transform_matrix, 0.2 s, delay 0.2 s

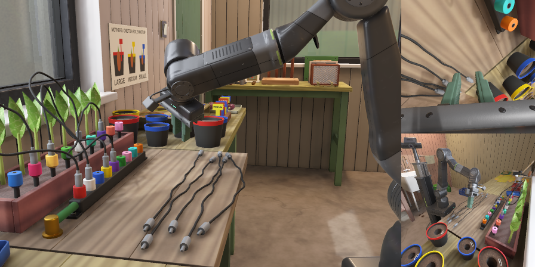R 547 -275 93, 3 -55 -83, 67 -61 42, 24. Base. Camera 522 716 314, -2 -98 -22, -100 2 0
matrix: 0.739 0.673 0.028 0.547 0.573 -0.607 -0.550 -0.275 -0.353 0.423 -0.835 0.093; gripper: 0.024
base: 0.000 0.000 0.000

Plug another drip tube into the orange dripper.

matrix: 0.389 0.913 -0.126 0.521 0.616 -0.359 -0.701 -0.311 -0.686 0.195 -0.701 0.085
